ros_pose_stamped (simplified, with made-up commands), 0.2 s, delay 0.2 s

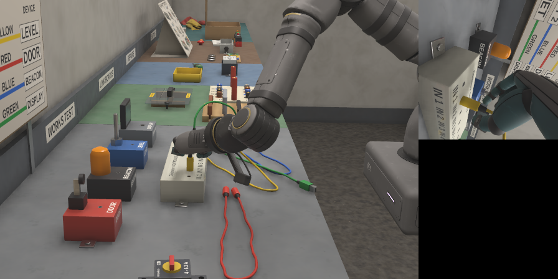R 538 -9 942, 5 -86 -51, 100 1 8, 12, tips 13 22 104, 13 57 105, 5 36 62. Base. Camera 474 1023 1290, 3 -96 -29, -100 -3 1
pose: {position: {x: 0.5380, y: -0.0088, z: 0.9423}, orientation: {x: 0.625, y: 0.605, z: -0.322, w: 0.374}}
gripper: {position: 0.0117}
thumb: {thumb_x: 0.0131, thumb_y: 0.0221, thumb_z: 0.1042}
index: {index_x: 0.0131, index_y: 0.0568, index_z: 0.1051}
middle: {middle_x: 0.0052, middle_y: 0.0360, middle_z: 0.0618}
base: {forward: 0.0000, left: 0.0000, turn_left: 0.000}

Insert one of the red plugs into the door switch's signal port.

pose: {position: {x: 0.5361, y: 0.0173, z: 0.9724}, orientation: {x: 0.625, y: 0.605, z: -0.322, w: 0.374}}
gripper: {position: 0.0119}
thumb: {thumb_x: 0.0132, thumb_y: 0.0216, thumb_z: 0.1047}
index: {index_x: 0.0132, index_y: 0.0564, index_z: 0.1051}
middle: {middle_x: 0.0051, middle_y: 0.0360, middle_z: 0.0620}
